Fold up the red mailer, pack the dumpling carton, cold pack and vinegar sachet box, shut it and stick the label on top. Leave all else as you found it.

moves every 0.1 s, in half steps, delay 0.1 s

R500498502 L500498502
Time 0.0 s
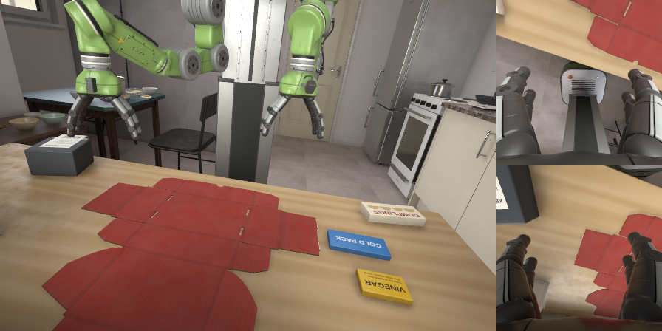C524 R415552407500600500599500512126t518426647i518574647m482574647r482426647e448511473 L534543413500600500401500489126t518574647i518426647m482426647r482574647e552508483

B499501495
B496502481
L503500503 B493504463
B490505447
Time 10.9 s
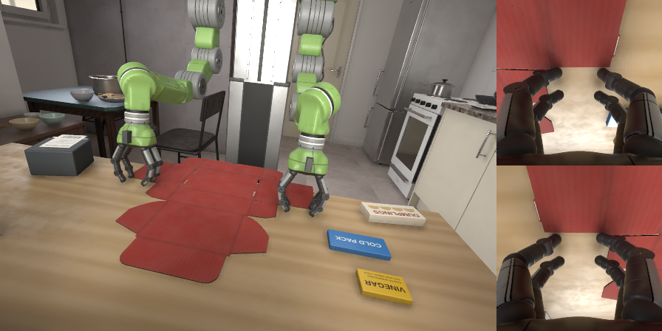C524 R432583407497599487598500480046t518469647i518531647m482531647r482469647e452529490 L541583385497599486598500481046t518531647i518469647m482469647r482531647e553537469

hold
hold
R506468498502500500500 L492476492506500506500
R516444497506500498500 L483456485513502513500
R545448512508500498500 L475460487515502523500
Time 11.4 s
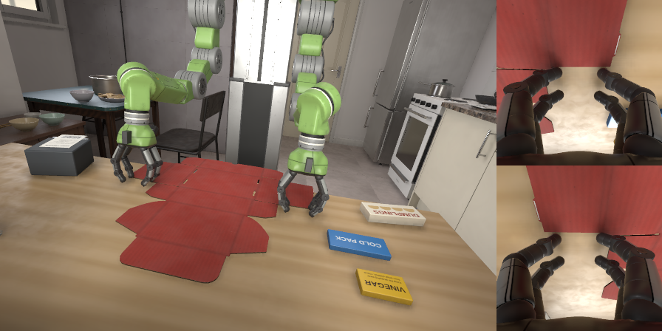C524 R432582407497599487598500481046t518469647i518531647m482531647r482469647e452528489 L540582384496599488598502481046t518531647i518469647m482469647r482531647e552536467

R574474536510500497500 L470482498516502531500
R591492553510500499500 L468494504516502535500
R595498559508500500500 L466496506516502535500
R597502561508500498500 L466500506516502535500
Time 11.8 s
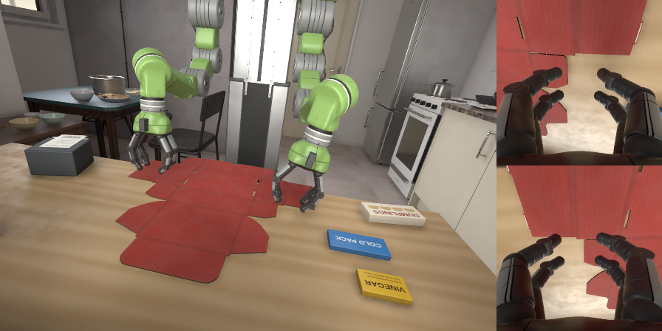C524 R445575412498600493598501481046t518469647i518531647m482531647r482469647e456526492 L533577383477597499595523480046t518531647i518469647m482469647r482531647e554532459

R597504561508500498500 L468500504514502535500
R595506559508500498500 L480500503509500524500
R589510555508500498500
R566524543
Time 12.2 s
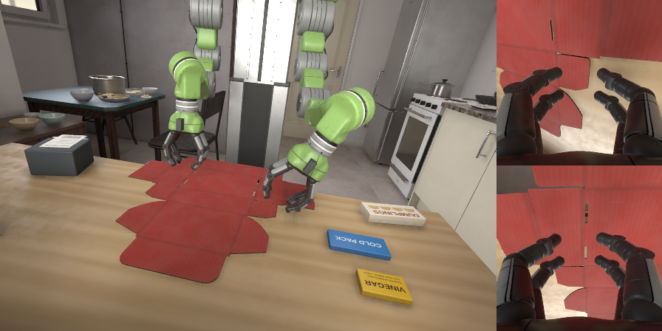C524 R464575424498600497598501480046t518469647i518531647m482531647r482469647e462528502 L527577384456589509588545483046t518531647i518469647m482469647r482531647e556530455

R540536528504500498500
R517530513
hold
hold
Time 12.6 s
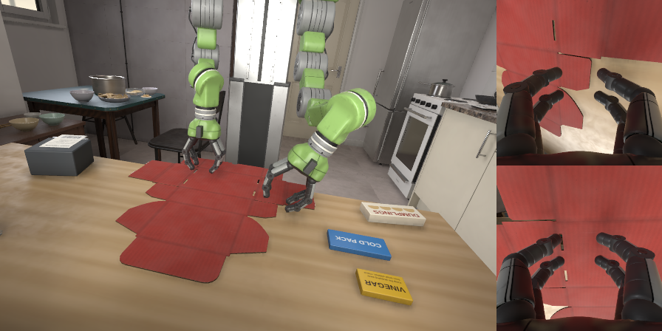C524 R474581430499600500598501480046t518469647i518531647m482531647r482469647e463531505 L527577384456589509587545483046t518531647i518469647m482469647r482531647e556530455

hold
R498514504
R498526504498500500500 L500496504
R498522504488500503500 L500484508496500500500
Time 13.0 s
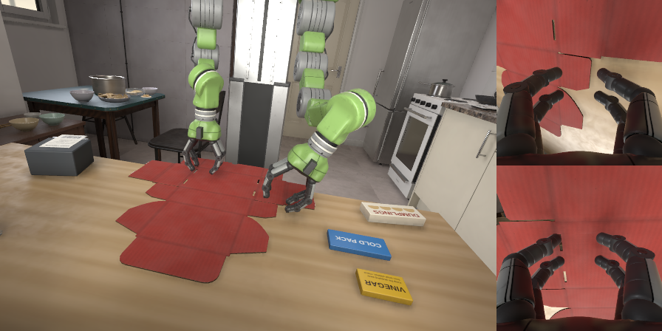C524 R474582430499600500598501480046t518469647i518531647m482531647r482469647e463531506 L527577384456589509588545483046t518531647i518469647m482469647r482531647e556530455

R498512506476500505500 L501470512494500502500
R498512508470500506500 L501462516494500502500
R498512508470500506500 L501470516496500500500
R498510506480500505500 L492508504
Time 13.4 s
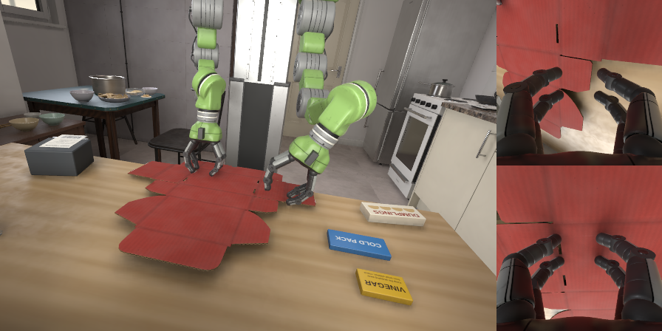C524 R474584430497599486598500480045t518469646i518530646m482531647r482469647e462535514 L527572386455589506587546482046t518531647i518469647m482469647r482531647e557531458

Ri500501501 L482544493498500500500
Rm500501500 L468542498
R498510500504500500500 L460516504500500500500
R498510498512500499500 L462502506502500498500
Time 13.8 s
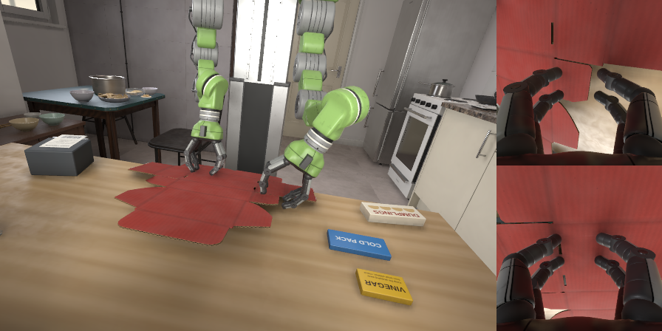C524 R474584431496597478598500481045t518469646i518530646m482531647r482469647e461537519 L524577386455589505587545481046t518531647i518469647m482469647r482531647e555533459

R498510496522500497500i500502501 L470502502504500496500
R498510496528500495500 L474500499504500492500t500497499i500502500m500502500r500498500
R498510496528500495500 L478490497503500486500t500497499i500499500m500499500r500499500
R498510500520500497500r500501500 L472476501501500484500t500496499i500499500m500499500
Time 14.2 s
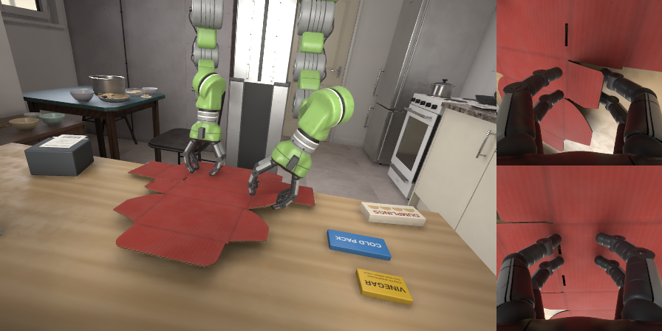C524 R474584430498599490598500480045t518469646i518530646m482531646r482468646e463535511 L518577386458590506589543482048t518534647i518469647m482469647r482531647e552532458

R498510502512500499500 L466468504497500482500i500499500m500499500
Ri500503501 L456470508495500480500t500497500
R498510504502498500500i500503502m500501501r500501501 L449474511497500480500
L445484513497500482500
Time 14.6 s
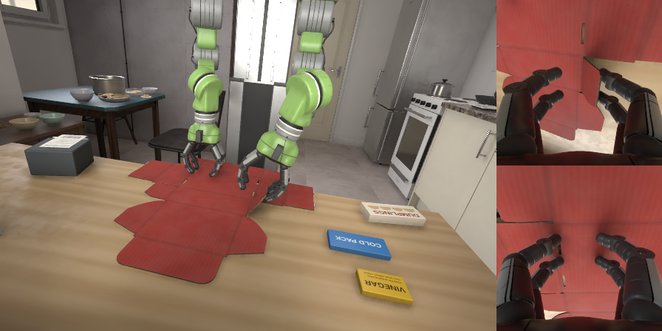C524 R474584430500600499598500480045t518469646i518530646m482531646r482469646e463532506 L512573387469595505593531481046t518531646i518469647m482469647r482531647e547530457

Rr500501501 L443496511497500484500
R500510504i500503501 L445510511497500488500
L447518511497500490500
L454526510
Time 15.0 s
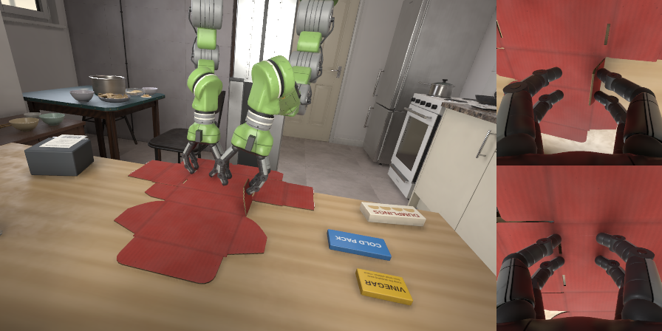C524 R474584430500600499598500480046t518469646i518531647m482531647r482469647e463532506 L501572389481598504596520481046t518531647i518469647m482469647r482531647e539528457

L462532510500500498500
L474532505
L482528505
L492520502t500501500
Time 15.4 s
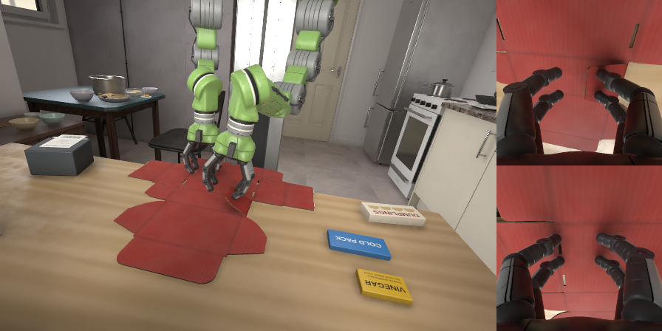C524 R474584430500600499598500481046t518469646i518531647m482531647r482469647e463532506 L493578391484599503597517481045t518530647i518469647m482469647r482531647e535528457

L496514502
hold
L498496502
L496468502
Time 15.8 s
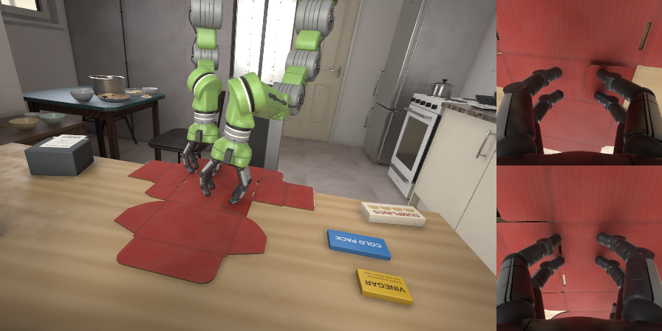C524 R474584430500600499598500481046t518469646i518531647m482531647r482469647e463532506 L491581391483599503597517481045t518530647i518469647m482469647r482531646e535529458

L496438504
L505420510500500502500
L523426521502500504500
Ri500503500r500499500 L554452537502500508500
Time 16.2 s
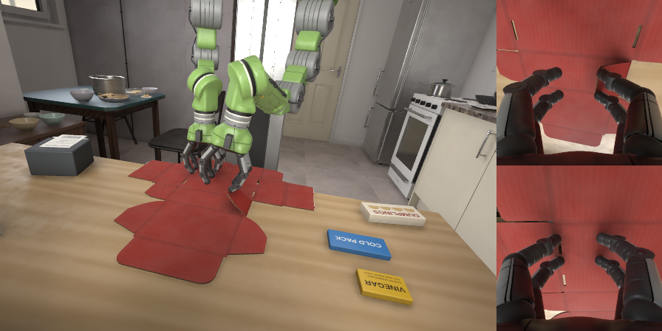C524 R474584430500600499598500481046t518469646i518531647m482531647r482469647e463532506 L491570392483598503597518481046t518531647i518469647m482469647r482531647e535527458

L583478550503500512500
L597494559505500514500
Ri500503501 L599498561505500514500
Re500504500 L596504565505500514500e556506573
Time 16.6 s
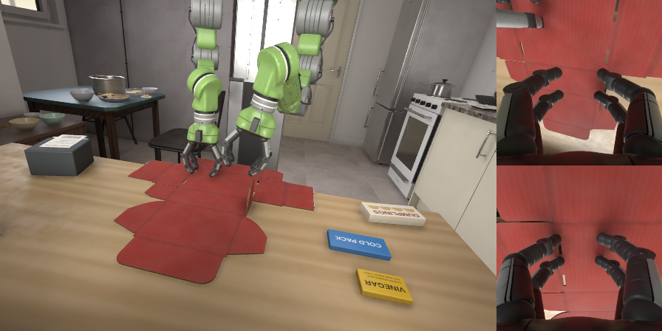C524 R474584430500600499598500481046t518469646i518531646m482531647r482469646e463533506 L505564401475597504595525481046t518531647i518469647m482469647r482531647e544531467

Rm500501500 L590510571505500514500
L582518578505502514500
Ri500504501 L575528584505502512500
L565534591507500512500
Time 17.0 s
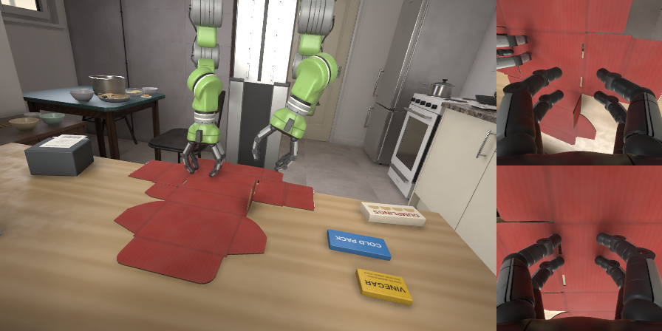C524 R474584430500600499598500481046t518469646i518531646m482531646r482469646e463533506 L523565415465593505592535482046t518531647i518469647m482469647r482531647e555534483

Rr500500501 L555542591505500512500
L544558578505500510500
L531572558502502508500
L512568533
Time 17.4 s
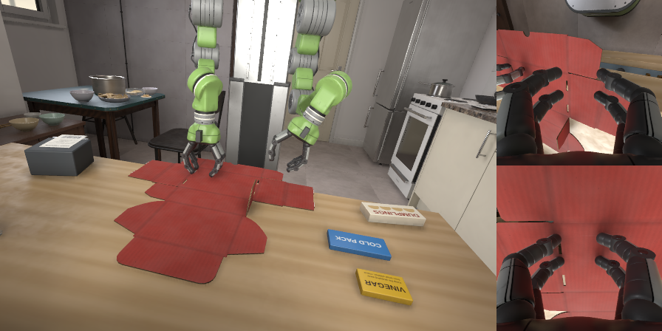C524 R474584430500600499598500481046t518469646i518531646m482531646r482469646e463533505 L535574432457590507588544483046t518531647i518469647m482469647r482531647e557538502

L491552517
L472528507
Rm500500501 L460506508
Rr500499501 L464488508500498498500
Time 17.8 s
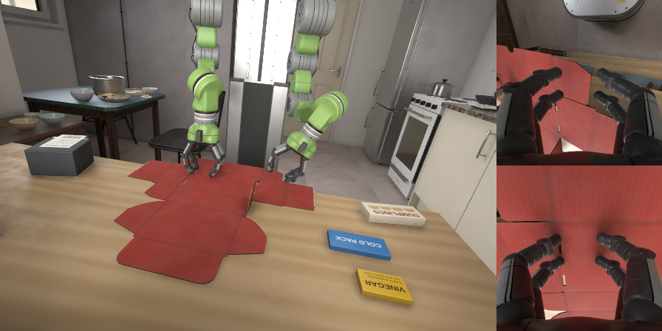C524 R474584430500600499598500481046t518469646i518531646m482531646r482469647e463533505 L534585437455589509587546482046t518531647i518469647m482469647r482531647e557541507

L472478507500498496500
L480466505500500492500
L480456503497500488500
L474454505497500484500
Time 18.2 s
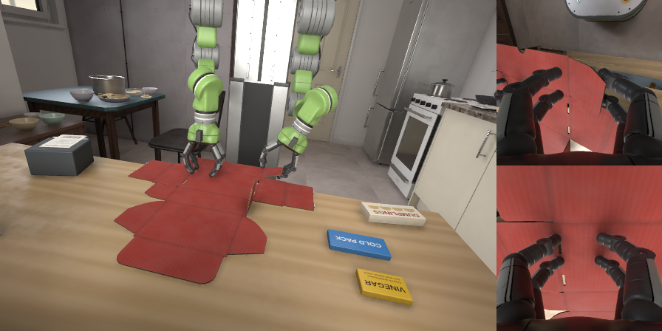C524 R474584430500600499598500481046t518469646i518531646m482531647r482469647e463533505 L528581438458591508589542483047t518532647i518469647m482469647r482531647e557541508

L466458506497500482500t500498500
L456466508497500482500
L450474511497500482500
Ri500503501 L445486511497500484500
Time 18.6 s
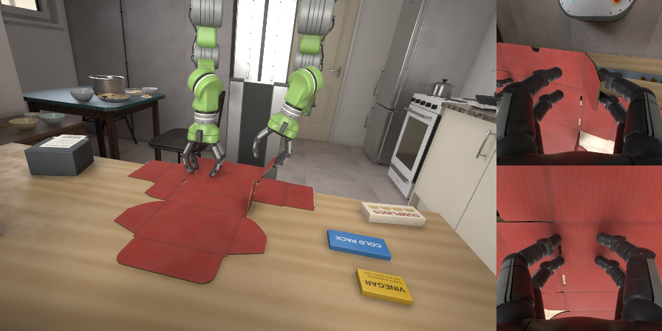C524 R474584430500600499598500481046t518469646i518531646m482531647r482469647e463533505 L522573439470595506593531482046t518531647i518469647m482469647r482531647e558538506

Ri500503502m500501500 L443496511497502486500
Re500504500 L443508511497502488500e493498484
L447518511497500490500t500498499
Ri500503501 L454528510
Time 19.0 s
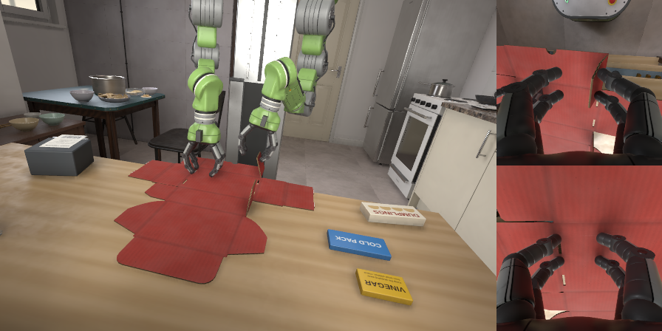C524 R474584430500600499598500481046t518469646i518531647m482531647r482469647e463533505 L511571442481598504596520481046t518531647i518469647m482469647r482531647e557538503

Rm500499500 L464532508
Rr500499500 L474532505
L482528503t500501500
L490522503
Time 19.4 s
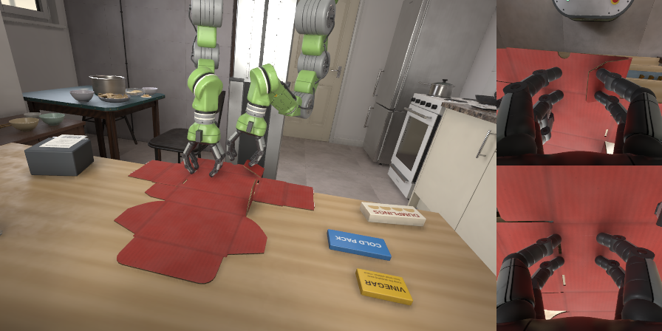C524 R474584430500600499598500481046t518469646i518531647m482531647r482469647e463533505 L503578443483599503597517481045t518530646i518469647m482469647r482531647e555540501

L494518502
Rr500500501
Rr500500501
Rr500500501
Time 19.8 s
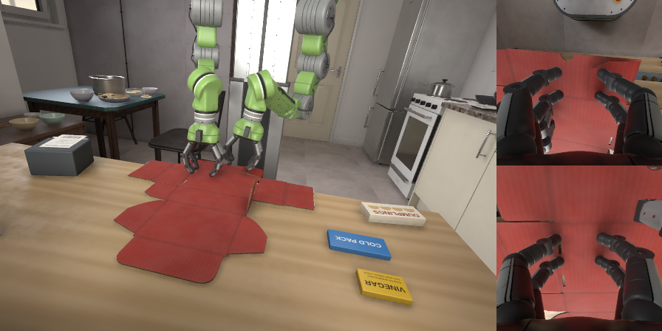C524 R474584430500600499598500481046t518469646i518531647m482531647r482469646e463533505 L502581443483599503597517481046t518531646i518469647m482469647r482532646e555541501

Rr500500501
Ri500503500r500499500
Rr500500499
Rt500498500i500505500m500502500r500498500 L500498500t500502500i500498500m500498500r500501500
Rr500498500 L496474500
R498504504i500506501m500503500 L494446500502502500500
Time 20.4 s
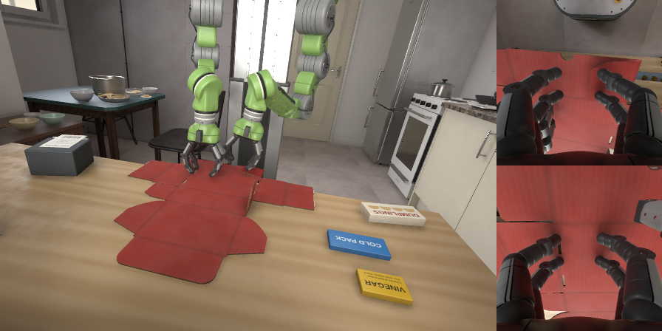C524 R474584430500600499598500481047t518468646i518531646m482531646r482469646e463533506 L502581443483598503597517481047t518532646i518468647m482468647r482532646e555541501

R500482506r500497501 L494428498
R498456502502500500500m500503500r500497501 L499430490500502496500r500501501
R479446481498500492500i500500499m500501500r500499500 L514448463497502490500
R456458462497502482500i500497499m500499500 L529472436497502484500
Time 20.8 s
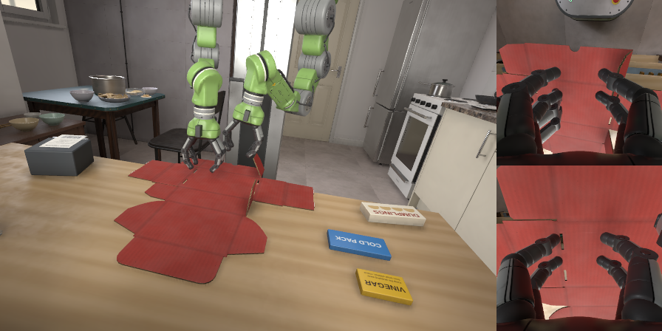C524 R473578430501600500598499481053t518467646i518537647m482534646r482466647e463532505 L501567442485599503597516480049t518533646i518467647m482467647r482533647e553537498

R435480441495502472500 L538494418497500480500r500499500
R424498428494500466500i500498500r500501500 L538510418495500480500
R416508424492500464500 L529534440495500484500
R416508424490502466500 L518558467497500490500
